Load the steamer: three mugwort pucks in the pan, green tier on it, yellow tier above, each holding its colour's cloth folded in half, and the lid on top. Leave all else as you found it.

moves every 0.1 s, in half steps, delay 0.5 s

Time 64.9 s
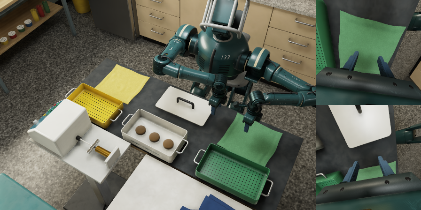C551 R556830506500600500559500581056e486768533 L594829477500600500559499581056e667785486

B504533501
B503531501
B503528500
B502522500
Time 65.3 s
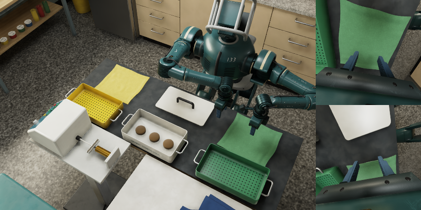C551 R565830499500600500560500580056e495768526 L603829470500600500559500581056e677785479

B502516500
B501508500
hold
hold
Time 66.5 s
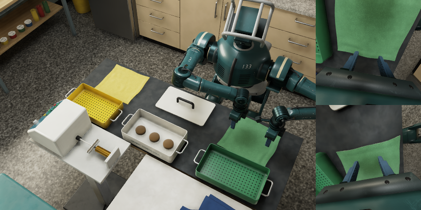C551 R579841488500600500560500580056e510773513 L618840459501600501559499581056e692787468

hold
L500502500
hold
R500502500
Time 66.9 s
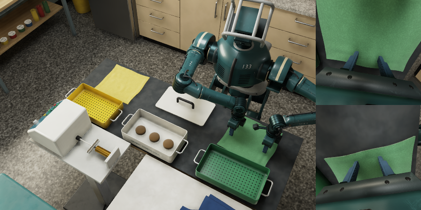C551 R579854488500600500559500580056e510779512 L618853459501600500559499581056e691789468

R500504500 L500504500
hold
R500504500500500500490 L500504500500500500490
R500504500500500500490 L500504500500500500490
R500506500500500500490 L500504500500500500490
R500506500500500500490 L500504500500500500490
R499504502500500500490 L500504500500500500490
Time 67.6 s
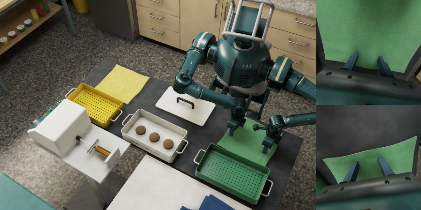C551 R579854488500600500559500580056e510780512 L618853459501600500559500581056e691790468

R497504500500500500490 L500506500500500500490
R498506499500500500490 L500504500500500500490
R498506499502500501490 L501504498501500498490
R498504499502500501490 L501504498503500500490
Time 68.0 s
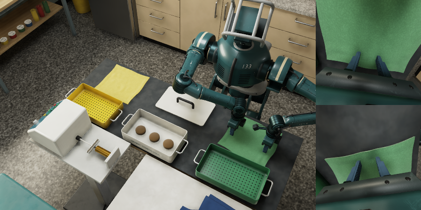C551 R579854488500600500559500580039e510780512 L618853459501600500559500581041e691790468

R497504500500500500490 L501504498500500500490
R499506502500500500492 L500506500500500500491
R499506502500500500495 L500506500500500500495
R498504499 L500504500500500500495
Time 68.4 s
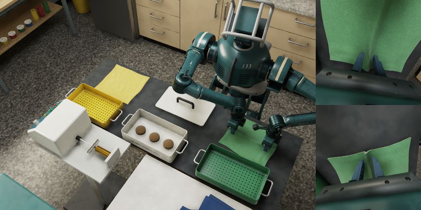C551 R579854488501600500559500581021e510780512 L618853459501600500559500581023e691790468

hold
R498506499
hold
R498504499502500501490 L500506500501500498490
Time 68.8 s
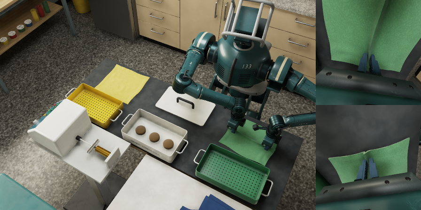C551 R579854488501600500559500581006e510780512 L618853459501600500559500581007e691790468

hold
hold
L500504500502500501500
hold
hold
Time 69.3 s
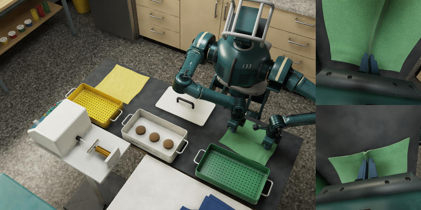C551 R579854488501600500559500581005e510780512 L618853459501600500559500581005e691790468

R495478496498500503500 L496476495499500502500
R492446491495500504500 L495446491496500502500
R491414488494500505500 L493416487494500505500
R490398487494500505500 L491400483494498505500
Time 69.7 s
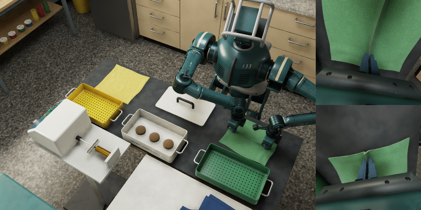C551 R579854488500600500559500581004e510780512 L618853459501600500559500581004e691790468

R488392483492500507500 L489392479491498505500
R483392479491500508500 L485392476491500505500
R476400466491500508500 L477400465491500505500
R465412450488498509500 L466412449490498507500
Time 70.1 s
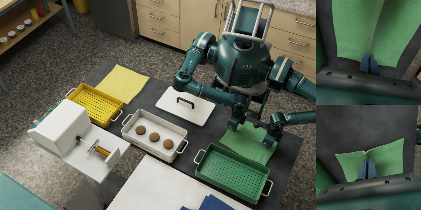C551 R578844486498600497559503581004e510774513 L617843458498600497559503581004e692788468

R452434431488496509500 L454434432487496507500e458480465
R445452414485494509500 L449452423485494509500
R438472407484494511500 L445472417484492511500
R436482403484494511500 L443484413484492511500
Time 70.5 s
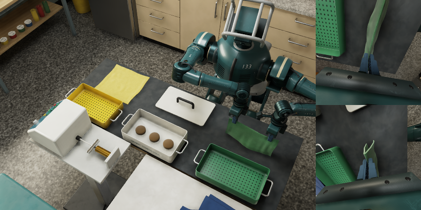C551 R575823482494599491559511580004e509764515 L614822454494600492558510580004e690785467

R434490402485492509500 L442490412485492509500
R436496403485492509500 L442494412485494509500
R437502401484496511500 L440502408483496509500
R440510401484498511500 L442510405483498509500e455504480
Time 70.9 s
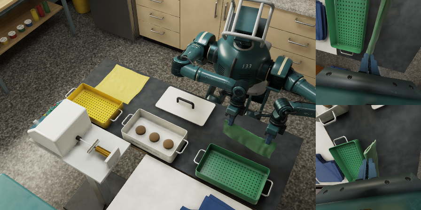C551 R565810467489598482555521581004e509757518 L605809439489598483555520581004e681781460

R443518403484498511500 L444518406484498511500e453504482
R447522409484498508500 L446520410485500509500e452508483
R456520426487500507500 L455520427487500507500e460512487
R469516446490500507500 L467516447488500506500e473508492
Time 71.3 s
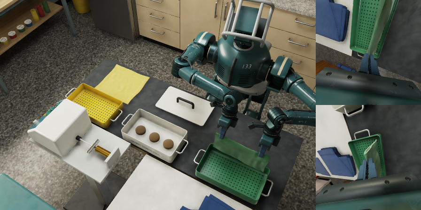C551 R551808446483595472550532581004e509759517 L592807420484595473549531581004e670781453

R485508471 L483508469
R496504489
hold
hold
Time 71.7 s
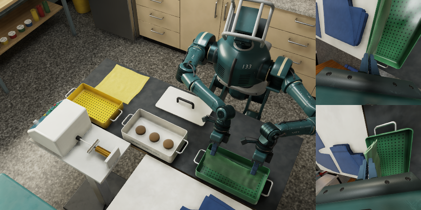C551 R539811427478590463547543577004e515764513 L581811401479591464547542578004e660782449

hold
hold
hold
hold
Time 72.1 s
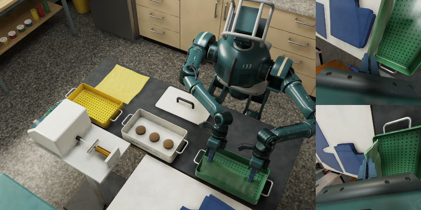C551 R536813421476589460546546576004e518767511 L578812396477589460546546576004e655783448

hold
hold
L500500500499500502500
R500514500497500500500 L502514501
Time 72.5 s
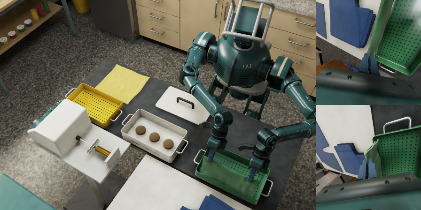C551 R536813421476589460546546576004e518767511 L578812396477589460546546576004e656783448

R500540500 L503538502
R504558505500500500500 L508556506500500500500
R509560512503500500500 L513560513501500498500
R513554523504500498500 L517554523505500496500
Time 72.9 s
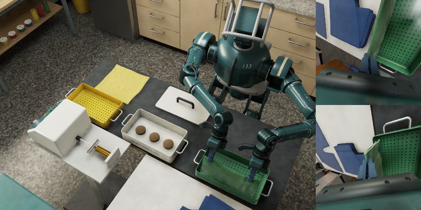C551 R536813421476589460546546576004e518767511 L578812396477589460546546576004e656783448

R518544532506500495500 L520544533508500496500
R521538539509500495500 L524538538509500495500
R525536542512500494500 L527536541510500493500
R524536541512500494500 L527536541510500493500
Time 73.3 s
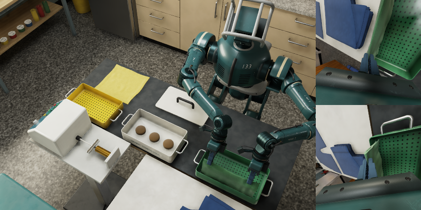C551 R536822422476588460546547576004e516770511 L579821397477589460546546576004e658786448

R522538540512500494500 L527538541512500494500
R521538539513500493500 L524538538513500493500
R522540537513500493500 L522540537515500491500
R520540533513500493500 L520540533512500491500
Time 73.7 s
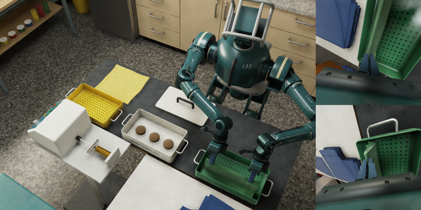C551 R541831429479591465547541578004e513773512 L583830404480592465547540579004e662790450

R516538528513500493500 L519538527512498491500
R513536525512500491500 L516536525513500493500e500500500
R512538524512500491500 L513536523513500493500
R509528517509500495500 L511528516509500495500
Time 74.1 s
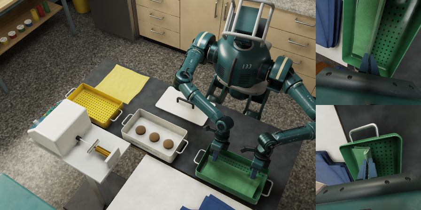C551 R546839437484595473549531581004e511776512 L588838413484595474549531582004e667792452

R505514506
R502506501503500500520 L502504501502500497520
hold
L498502499500500500500
